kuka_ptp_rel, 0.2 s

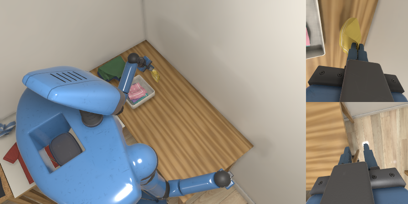R joints 34 6 119 14 -106 -27, 458 -411 959, 38 2 -93, -2 -100 -3, 34. L joints 30 18 101 16 -89 64, 589 443 981, 56 1 -83, 83 0 56, 6. Torso joints 711. Base. Camera -26 -515 2378, 28 44 -85, 80 -60 -5

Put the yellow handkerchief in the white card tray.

R: PTP_REL {A1 0.03, A2 -0.04, A3 0.09, A4 0.02, A5 -0.03, A6 -0.01}
L: PTP_REL {A1 0.70, A2 -1.72, A3 1.35, A4 0.94, A5 1.14, A6 -0.64}
L: GRIP(5.3)
